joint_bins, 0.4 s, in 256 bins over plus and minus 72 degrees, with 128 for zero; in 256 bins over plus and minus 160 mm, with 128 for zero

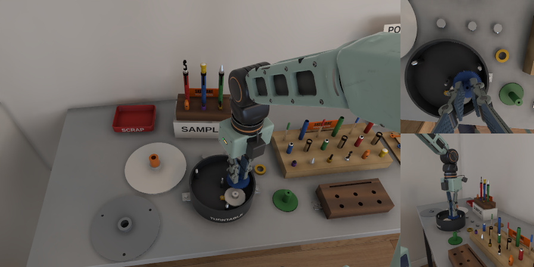R joints -11 10 -32 122 7 50 -4, 388 -120 90, 1 0 -100, -35 -94 0, 14. Torso joints 242. Base. Camera 183 225 695, 45 -47 -76, -73 -68 -2

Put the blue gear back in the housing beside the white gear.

128 129 128 129 129 126 127 0 128 128 128 128
